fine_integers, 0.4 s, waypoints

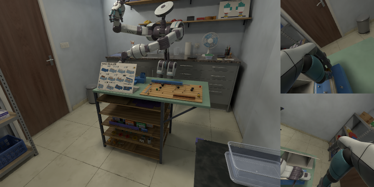R 650 -220 1494, 0 0 -100, 100 0 0, 119, tips 21 -14 152, 30 130 154, 6 130 155. L 694 -235 913, 1 2 -100, -47 88 1, 9, tips 22 -42 153, 34 -72 154, 9 -71 154. Base. Camera 1834 1044 1395, -70 -58 -41, -63 78 -4
64966,-22044,149415,-22198,-22223,-11,11900,2126,-1359,15190,2995,12956,15361,573,13026,15452,69379,-23497,91323,-7550,30352,214,908,2218,-4226,15343,3413,-7219,15450,912,-7129,15391,0,0,0

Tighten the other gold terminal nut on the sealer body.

64948,-22072,149464,-22196,-22223,-16,11900,2125,-1353,15192,2996,12954,15362,572,13023,15453,69352,-23607,91324,-689,31336,84,0,2263,-5618,14920,3283,-6660,15263,883,-6651,15206,-2,4,0
